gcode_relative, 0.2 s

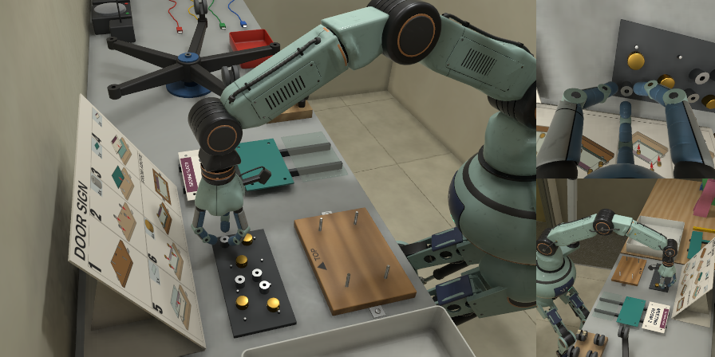R 530 330 37, -1 -1 -100, -12 99 -1, 26, tips 0 -21 147, 18 11 146, -18 10 146. Base. Camera 330 965 724, 14 -76 -64, -98 -18 1

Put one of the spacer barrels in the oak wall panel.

G91 G1 X0.1 Y0.4 Z-9.0 A0.0 B0.0 C0.0 S25.7
